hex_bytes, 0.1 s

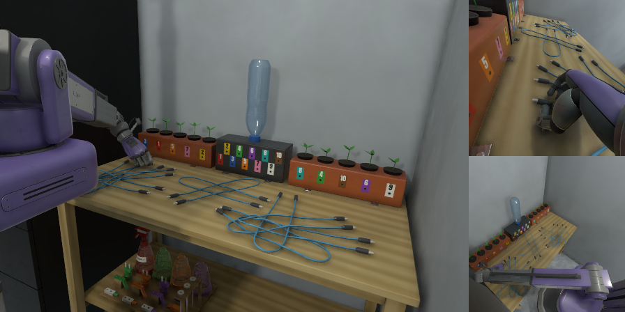R -335 438 1237, 32 90 29, 63 3 -78, 8, tips 17 29 104, 18 67 105, 6 36 87, -9 32 78, -18 32 70. Base. Camera 444, 1 30 96, 100 -5 0

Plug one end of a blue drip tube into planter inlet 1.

7F080181C800800800EB8800800800800800800800800800800800800800800800800800800
